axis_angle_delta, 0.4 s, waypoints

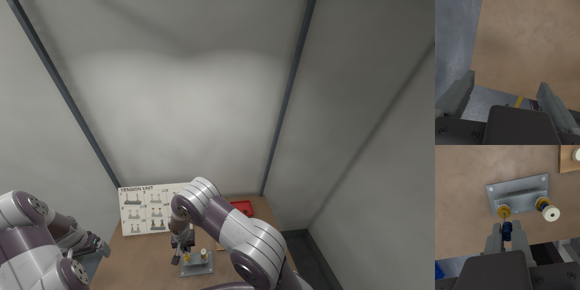R 344 57 182, 0 -1 -100, -13 -99 1, 15. L 380 430 237, 0 0 -100, 0 -100 0, 94. Base. Camera 28 -16 959, 81 -19 -56, -23 -97 0

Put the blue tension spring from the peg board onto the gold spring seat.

right position: -0.4 0.9 -0.1; rotation: 0.89 0.45 -0.09 0.5; gripper: 0.9
left position: 0.0 -0.1 0.0
base: 0.0 0.0 0.0
